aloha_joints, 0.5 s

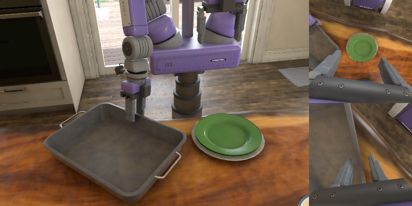R joints -7 36 -24 123 -48 15 -15, 407 -271 60, 13 -12 -98, -74 65 -17, 41. L joints -32 31 0 89 -18 71 40, 429 -17 309, 0 0 -100, 0 100 0, 94. Torso joints 210. Camera 1096 -264 550, -83 7 -55, 11 99 -5
[-0.558, 0.549, 0.008, 1.560, -0.315, 1.242, 0.700, 1.00, -0.128, 0.633, -0.419, 2.152, -0.840, 0.253, -0.254, 0.44, 0.210]

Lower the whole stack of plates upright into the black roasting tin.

[-0.471, 0.520, 0.007, 1.658, -0.317, 1.066, 0.604, 1.00, -0.090, 0.526, -0.327, 2.150, -0.753, 0.367, -0.300, 0.44, 0.210]
